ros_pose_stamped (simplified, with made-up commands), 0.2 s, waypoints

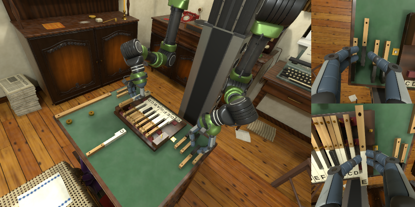R 442 -117 864, 6 -8 -100, -1 -100 8, 6, tips 0 -11 144, 12 13 146, -12 13 146. L 430 263 839, 30 3 -95, 0 -100 -3, 20, tips 0 19 145, 12 -18 147, -12 -18 146. Base. Camera 869 364 1397, -58 -47 -66, -70 71 11
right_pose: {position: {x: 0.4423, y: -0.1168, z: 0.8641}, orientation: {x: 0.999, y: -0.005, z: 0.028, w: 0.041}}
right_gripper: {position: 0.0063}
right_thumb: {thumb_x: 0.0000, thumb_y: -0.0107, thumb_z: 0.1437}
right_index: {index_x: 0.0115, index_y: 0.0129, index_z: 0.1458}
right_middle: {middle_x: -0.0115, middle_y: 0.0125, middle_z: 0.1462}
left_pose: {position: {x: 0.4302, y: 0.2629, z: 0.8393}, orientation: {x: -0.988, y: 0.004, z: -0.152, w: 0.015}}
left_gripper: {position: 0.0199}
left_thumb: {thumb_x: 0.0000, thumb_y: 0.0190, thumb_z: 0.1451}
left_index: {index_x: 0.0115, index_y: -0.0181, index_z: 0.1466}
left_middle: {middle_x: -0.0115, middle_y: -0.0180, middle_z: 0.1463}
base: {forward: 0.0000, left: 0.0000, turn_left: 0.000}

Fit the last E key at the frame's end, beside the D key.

right_pose: {position: {x: 0.4421, y: -0.1173, z: 0.8557}, orientation: {x: 0.999, y: -0.005, z: 0.027, w: 0.042}}
right_gripper: {position: 0.0000}
right_thumb: {thumb_x: 0.0000, thumb_y: 0.0144, thumb_z: 0.1296}
right_index: {index_x: 0.0115, index_y: -0.0095, index_z: 0.1351}
right_middle: {middle_x: -0.0115, middle_y: -0.0103, middle_z: 0.1343}
left_pose: {position: {x: 0.4303, y: 0.2632, z: 0.8390}, orientation: {x: -0.989, y: 0.005, z: -0.150, w: 0.015}}
left_gripper: {position: 0.0196}
left_thumb: {thumb_x: 0.0000, thumb_y: 0.0183, thumb_z: 0.1451}
left_index: {index_x: 0.0115, index_y: -0.0177, index_z: 0.1466}
left_middle: {middle_x: -0.0115, middle_y: -0.0183, middle_z: 0.1464}
base: {forward: 0.0000, left: -0.0002, turn_left: 0.000}
